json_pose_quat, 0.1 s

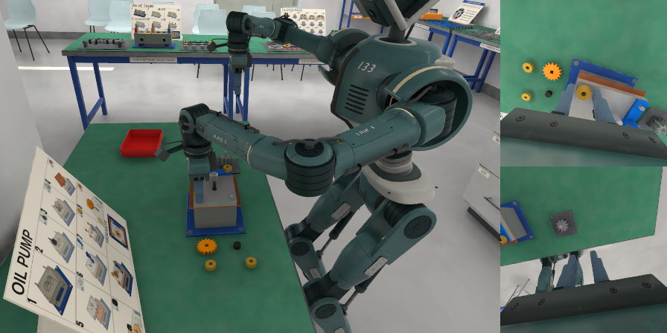R 392 -277 260, 0 0 -100, 0 -100 0, 26. L 532 110 115, 1 -1 -100, 7 -100 1, 35. Base. Camera 526 830 638, -15 -84 -52, -99 14 4
{"right": {"position": [0.392, -0.277, 0.260], "rotation": [0.000, 1.000, 0.000, -0.002], "gripper": 0.026}, "left": {"position": [0.532, 0.110, 0.115], "rotation": [0.003, 0.999, 0.035, 0.005], "gripper": 0.035}, "base": [0.000, 0.000, 0.000]}

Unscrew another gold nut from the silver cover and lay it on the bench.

{"left": {"position": [0.531, 0.111, 0.115], "rotation": [0.001, 0.979, -0.203, 0.007]}}
